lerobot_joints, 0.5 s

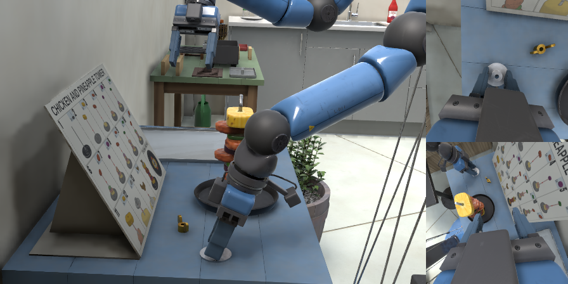R joints -12 35 78 28 -94 -52, 652 16 290, 17 51 -84, 95 -32 0, 69. L joints 17 31 39 13 -54 -39, 637 347 20, 33 -9 -94, -26 -97 0, 36. Torso joints 800. Base. Camera 778 1197 474, -14 -94 -30, -99 14 3
{"right_j1.pos": -12.4, "right_j2.pos": 35.1, "right_j3.pos": 77.9, "right_j4.pos": 27.7, "right_j5.pos": -94.0, "right_j6.pos": -52.2, "right_grip.pos": 73, "left_j1.pos": 17.5, "left_j2.pos": 31.3, "left_j3.pos": 38.8, "left_j4.pos": 13.5, "left_j5.pos": -53.8, "left_j6.pos": -38.9, "left_grip.pos": 39, "t1.pos": 800.1, "forward.pos": 0.0, "left.pos": 0.0, "turn_left.pos": 0.0}

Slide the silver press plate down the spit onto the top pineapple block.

{"right_j1.pos": -12.4, "right_j2.pos": 35.1, "right_j3.pos": 77.9, "right_j4.pos": 27.7, "right_j5.pos": -94.0, "right_j6.pos": -52.2, "right_grip.pos": 73, "left_j1.pos": 17.4, "left_j2.pos": 31.3, "left_j3.pos": 38.7, "left_j4.pos": 13.4, "left_j5.pos": -53.7, "left_j6.pos": -38.9, "left_grip.pos": 20, "t1.pos": 800.1, "forward.pos": -0.1, "left.pos": 0.0, "turn_left.pos": 0.0}
